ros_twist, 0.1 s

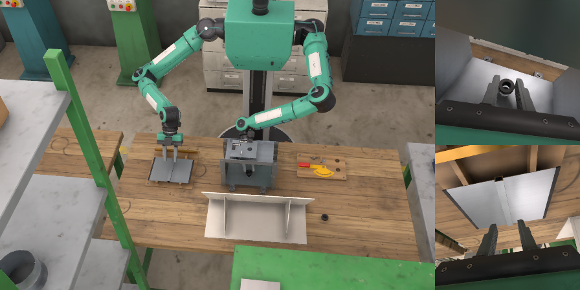R 657 -363 91, 50 0 -86, 1 100 0, 36. L 658 -4 56, 86 16 -48, 18 -98 0, 28. Base. Camera 1870 55 1579, -66 -11 -75, -12 99 -4

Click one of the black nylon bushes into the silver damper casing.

right_twist: {linear: {x: 0.000, y: 0.000, z: 0.000}, angular: {x: 0.00, y: 0.00, z: 0.00}}
right_gripper: {position: 0.036}
left_twist: {linear: {x: -0.004, y: -0.005, z: -0.021}, angular: {x: -0.01, y: -0.09, z: 0.00}}
left_gripper: {position: 0.000}
cmd_vel: {linear: {x: 0.000, y: 0.000}, angular: {z: 0.00}}
